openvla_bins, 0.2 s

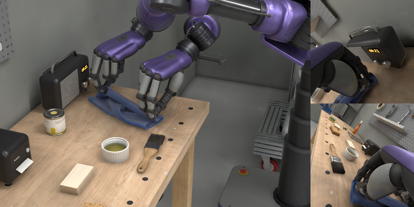R -6 30 1812, -29 93 23, -72 -5 -69, 0, tips 30 76 214, 42 99 219, 9 92 216, -18 75 98, -39 74 89. L -198 -69 1969, -21 92 34, 80 -3 60, 0, tips 29 -74 215, 42 -99 219, 9 -95 218, -18 -75 98, -39 -73 89. Camera 940, 0 -88 -48

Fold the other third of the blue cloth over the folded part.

128 128 128 128 128 128 0 128 128 128 128 128 128 128 128 128 128 128 128 128 128 128 117 132 118 136 120 112 0 128 128 128 128 128 128 129 129 127 128 128 128 128 128 128
